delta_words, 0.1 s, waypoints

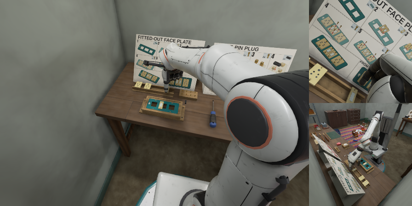R 80 528 610, 0 100 -1, 24 1 97, 43, tips 21 22 177, 21 111 178, 9 62 105, -14 57 94, -31 56 84. Base. Camera 606, 0 75 66, 100 0 0

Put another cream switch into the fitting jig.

R right 3 down 10 away 9 tipaway 0 open 1t500499500i500499500m500500499r500500500l501500499 B500500500
